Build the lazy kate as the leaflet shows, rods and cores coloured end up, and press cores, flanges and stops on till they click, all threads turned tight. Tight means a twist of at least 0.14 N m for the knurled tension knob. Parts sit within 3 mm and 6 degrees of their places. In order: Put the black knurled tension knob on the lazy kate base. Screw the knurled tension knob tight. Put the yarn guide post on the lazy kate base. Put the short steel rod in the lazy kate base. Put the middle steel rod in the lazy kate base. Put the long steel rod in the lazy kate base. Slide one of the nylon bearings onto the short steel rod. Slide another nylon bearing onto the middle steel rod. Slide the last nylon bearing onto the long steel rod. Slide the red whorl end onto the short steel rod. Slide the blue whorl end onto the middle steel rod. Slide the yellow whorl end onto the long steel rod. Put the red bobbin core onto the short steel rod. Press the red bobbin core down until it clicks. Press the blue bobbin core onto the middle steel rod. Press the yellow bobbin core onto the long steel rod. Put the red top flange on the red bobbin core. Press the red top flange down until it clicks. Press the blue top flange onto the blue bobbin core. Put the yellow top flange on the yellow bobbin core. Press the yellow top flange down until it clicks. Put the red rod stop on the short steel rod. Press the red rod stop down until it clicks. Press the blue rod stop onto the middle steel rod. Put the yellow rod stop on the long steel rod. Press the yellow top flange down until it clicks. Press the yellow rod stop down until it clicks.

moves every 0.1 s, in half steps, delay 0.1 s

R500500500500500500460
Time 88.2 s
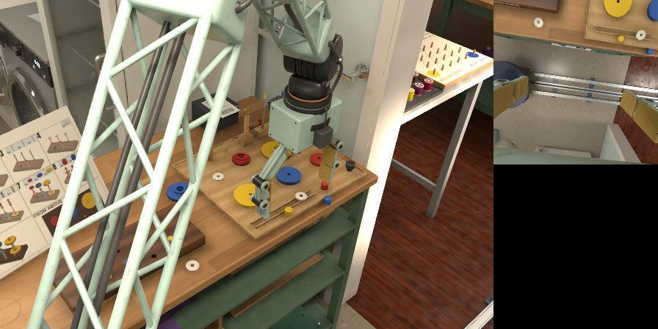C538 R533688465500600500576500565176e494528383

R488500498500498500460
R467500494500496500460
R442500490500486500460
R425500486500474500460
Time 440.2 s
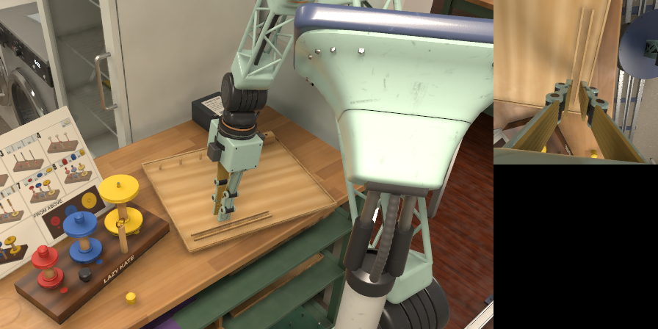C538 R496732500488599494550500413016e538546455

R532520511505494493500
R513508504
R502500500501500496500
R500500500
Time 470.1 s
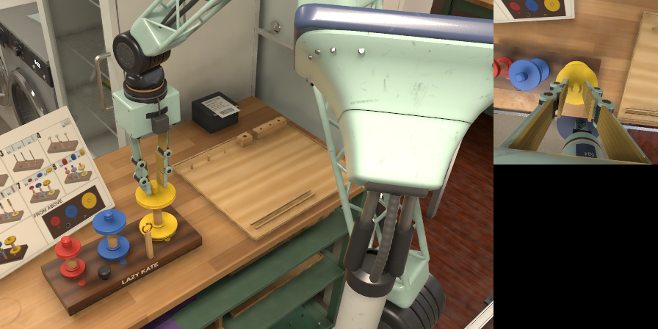C538 R452700492500600500577500564031e527543434

hold
hold
R500500500500500500468
R500500500
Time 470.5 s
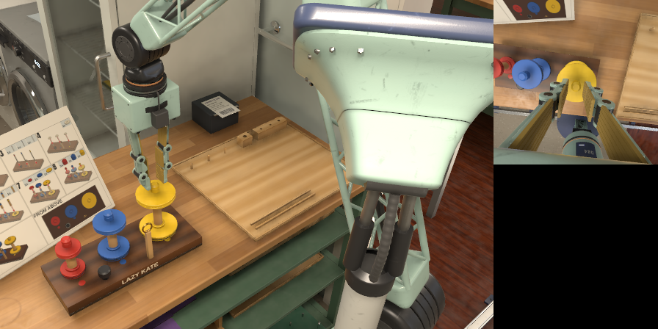C538 R452698492500600500577500564031e527542434

hold
hold
hold
hold
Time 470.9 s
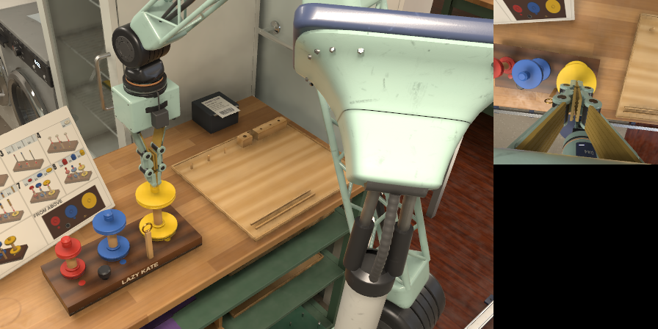C538 R452698492500600500577500564000e527542434

hold
R500504500
R500508500
R500510500
R500508500
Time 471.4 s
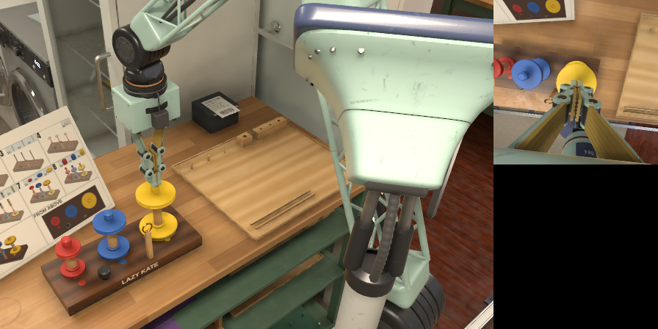C538 R452699492500600500577500564000e527543434

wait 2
R500510500
R500514500
R502520500
R502526498
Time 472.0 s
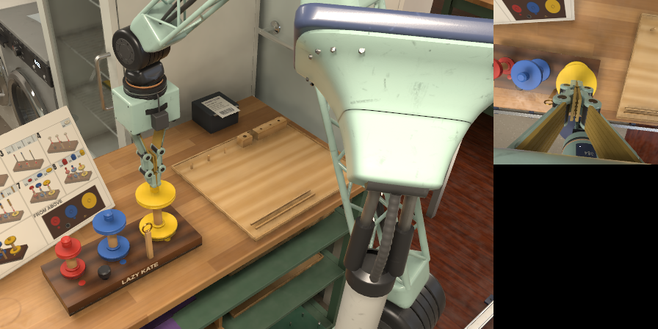C538 R452699492499600500577500564000e526543434

R502532498
R502536498
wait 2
R502528500
R502518498
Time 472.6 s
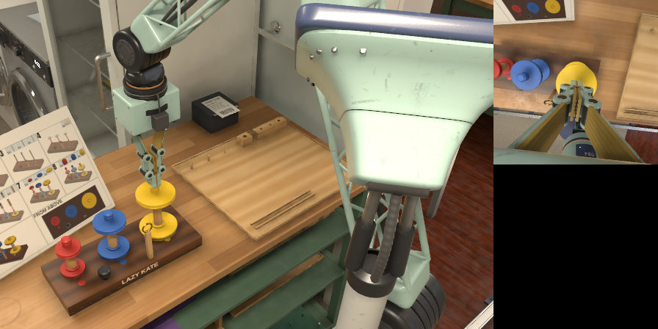C538 R452699492499600501577500564000e526543434

R502510498
R502506498
R502504500
hold
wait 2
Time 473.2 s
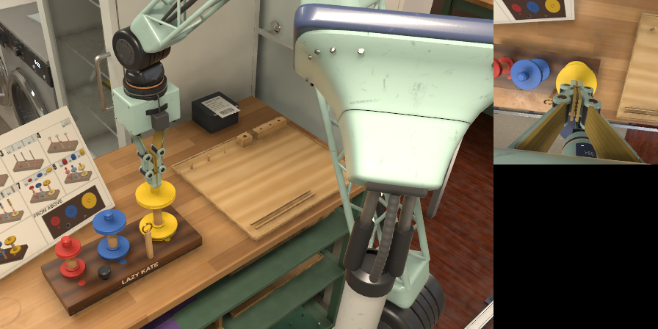C538 R452699492500600500577500564000e527543434

R500486500
R500464500
R502434500
R500416500500500500540
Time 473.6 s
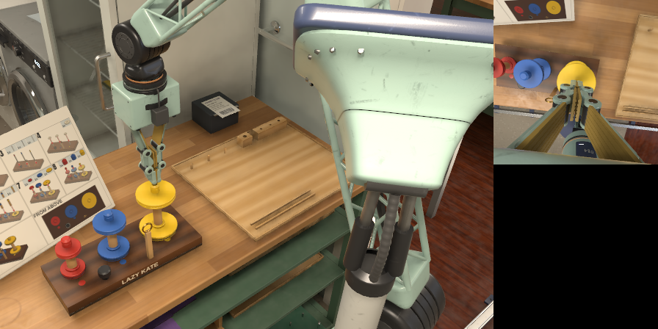C538 R452693492499600500577500564000e530541432

R500408500500500500540
R500412498500500498540
R500434500498500498540
R500456500498500498540
